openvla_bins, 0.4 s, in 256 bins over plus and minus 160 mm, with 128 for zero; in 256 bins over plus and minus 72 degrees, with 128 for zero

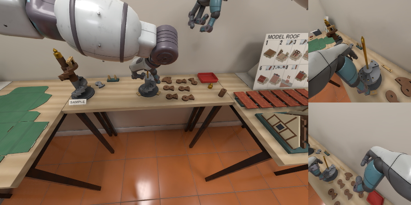R 184 -314 464, -27 74 62, -40 -67 62, 27, tips 24 25 133, 25 91 135, 9 54 93. L -46 -124 558, 11 42 90, 95 22 -22, 82, tips 23 11 152, 21 -129 153, 9 -54 93. Base. Camera 431, 0 -68 -73

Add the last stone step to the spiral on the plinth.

128 128 128 128 128 128 57 128 128 128 128 128 128 128 128 128 118 129 130 126 129 130 161 128 123 128 128 136 130 128 128 128 128 128 128
